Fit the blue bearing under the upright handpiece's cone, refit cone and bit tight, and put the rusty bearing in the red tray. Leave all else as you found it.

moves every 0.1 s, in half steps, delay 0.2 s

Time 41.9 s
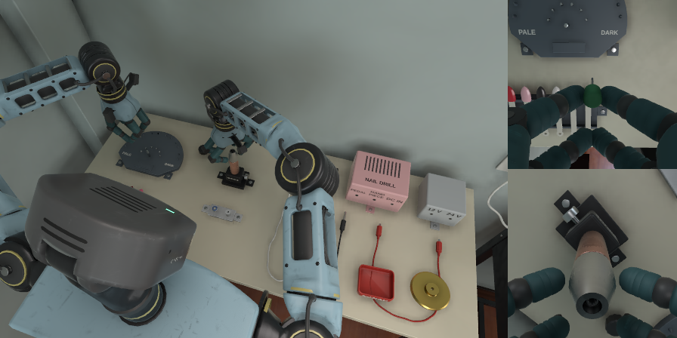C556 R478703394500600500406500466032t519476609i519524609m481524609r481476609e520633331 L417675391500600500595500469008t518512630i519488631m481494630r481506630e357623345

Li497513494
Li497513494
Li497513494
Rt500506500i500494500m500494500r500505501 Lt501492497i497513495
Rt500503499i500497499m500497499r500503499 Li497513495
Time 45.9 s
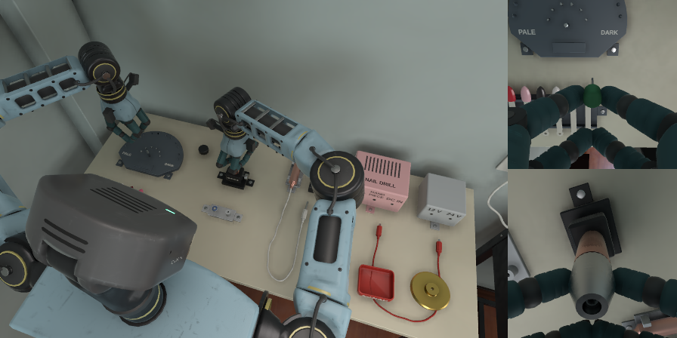C556 R484703388500600500537500593019t519482608i519518608m481505604r481494603e533639329 L417675391500600500595500469008t518512630i519488631m481494630r481506630e356623345

R500498513501396502500 Li499513494
Li499513494
Li499513494
R502498499500492500500 Li499513494
Li499513494
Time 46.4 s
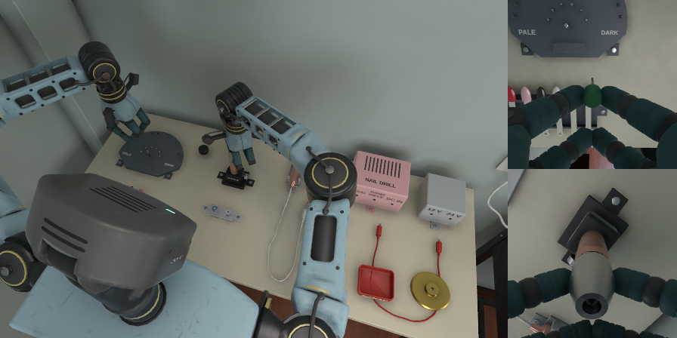C556 R484703391500600500464500593019t519482608i519518608m481505604r481494603e531641330 L417675391500600500595500469008t518512630i519488631m481494630r481506630e356623345

Li498513494
Li498513495
Rt500505497i500492496m500498499r500502499 Li498513495
Rt500501500i500501500m500501500r500501500 Li498513494
Rt500498500i500502500m500502500r500498500 Li498514494
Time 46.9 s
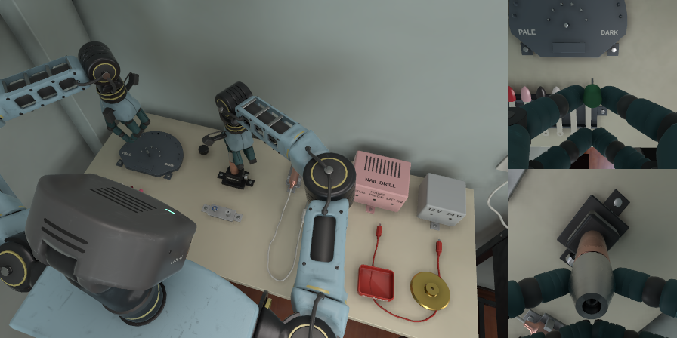C556 R484703391500600500462500592019t519482608i519518608m481505604r481494603e530641330 L417675391500600500595500469008t518512630i519488631m481494630r481506630e357623345

Rt500496500i500504500m500504500r500496500 Li498514494
Rt500493501i500506501m500513502r500487502 Li498513494
Rt500493501i500506501m500514503r500486503 Li498513494
R500498496t500498500i500502500m500512504r500488504 Li498513494
Rr500493503 Li498513494
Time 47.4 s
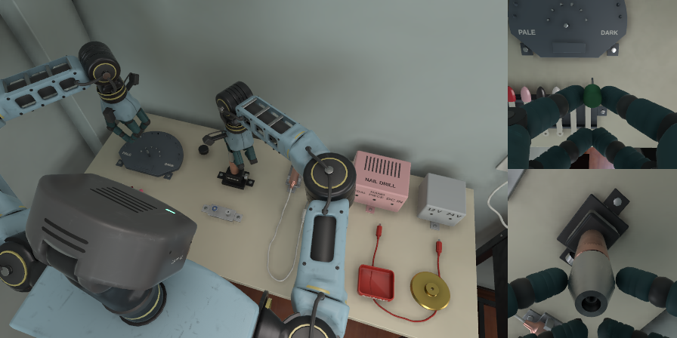C556 R484703391500600500462500593033t519475610i519524610m481516606r481484606e530641330 L418675391500600500595500469008t518512630i519488631m481494630r481506630e357623345

R500498496500502500500m500504502r500496502 Li498513494
R503498496500506500500 Li498513494
R503498492500532500500 Li498513494
R504498487502574499500 Li498513495
R503500479502612499500 Li498513495
